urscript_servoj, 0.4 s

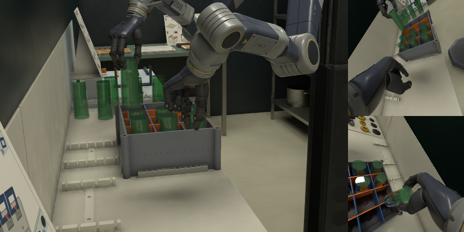R joints -1 48 -34 79 29 -81 0, 563 39 261, 0 0 -100, 77 64 0, 42, tips 15 16 124, 23 73 125, 6 73 125, -10 43 56, -22 42 51. L joints 53 49 -16 56 51 -109 -93, 465 456 191, 0 0 -100, -42 91 0, 5, tips 15 -32 124, 16 -61 125, 6 -43 74, -10 -40 66, -21 -39 60. Torso joints 723. Base. Camera 653 1382 475, -15 -95 -27, -99 17 -3
servoj([-0.0142, 0.8423, -0.6007, 1.3782, 0.5016, -1.4221, -0.0006]) # right
rq_move(144) # right
set_thumb([0.015, 0.016, 0.124]) # right
set_index([0.023, 0.073, 0.125]) # right
set_middle([0.006, 0.073, 0.125]) # right
set_ring([-0.010, 0.043, 0.056]) # right
set_little([-0.022, 0.042, 0.051]) # right
servoj([0.9320, 0.8533, -0.2844, 0.9793, 0.8878, -1.9085, -1.6300]) # left
rq_move(241) # left
set_thumb([0.015, -0.032, 0.124]) # left
set_index([0.016, -0.061, 0.125]) # left
set_middle([0.006, -0.043, 0.074]) # left
set_ring([-0.010, -0.040, 0.066]) # left
set_little([-0.021, -0.039, 0.060]) # left
set_torso([0.723])
set_base([0.000, 0.000, 0.0000])

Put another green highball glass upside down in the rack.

servoj([-0.0983, 0.8485, -0.6176, 1.3281, 0.4591, -1.3717, 0.0692]) # right
rq_move(183) # right
set_thumb([0.016, 0.037, 0.120]) # right
set_index([0.022, 0.063, 0.123]) # right
set_middle([0.006, 0.062, 0.121]) # right
set_ring([-0.011, 0.043, 0.055]) # right
set_little([-0.021, 0.041, 0.051]) # right
servoj([0.9315, 0.8516, -0.2842, 0.9833, 0.8880, -1.9096, -1.6276]) # left
set_index([0.015, -0.060, 0.125]) # left
set_middle([0.007, -0.043, 0.073]) # left
set_little([-0.021, -0.039, 0.059]) # left
